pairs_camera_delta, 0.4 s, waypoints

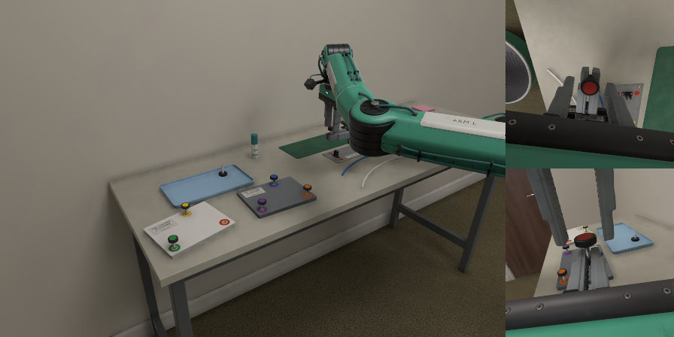R 249 -102 1150, -93 20 -31, -37 -42 83, 5. L 249 -136 1133, 3 89 45, -30 -42 86, 41. Camera 590, -3 -89 -46

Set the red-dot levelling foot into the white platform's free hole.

R: position x=+0 y=+0 z=+0 grip=-1 | L: position x=+1 y=+10 z=+6 rotation rx=+0.0 ry=-4.4 rz=-2.4
